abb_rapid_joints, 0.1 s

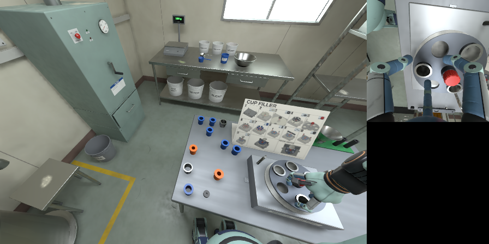R joints 49 2 137 10 36 -22, 188 -233 159, -1 0 -100, 82 -57 -1, 71, tips 0 -44 146, 37 22 146, -38 21 146. Torso joints 260. Base. Camera 51 216 706, 66 5 -75, 7 -100 0
MoveAbsJ [48.9,2.1,136.6,9.8,36.4,-21.9], vmax, fine, tool0;
g_MoveTo 70.6;
Set_thumb [0.0,-43.7,146.4];
Set_index [37.0,21.5,146.0];
Set_middle [-37.8,21.2,146.2];
Set_torso [259.8];
Set_base [0.0,0.0,0.0];

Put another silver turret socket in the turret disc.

MoveAbsJ [39.4,-0.1,139.0,8.6,35.1,-10.9], vmax, fine, tool0;
g_MoveTo 71.1;
Set_thumb [0.0,-44.0,146.4];
Set_index [37.3,21.8,146.1];
Set_middle [-38.6,21.7,146.2];
Set_base [-0.1,-0.2,0.0];
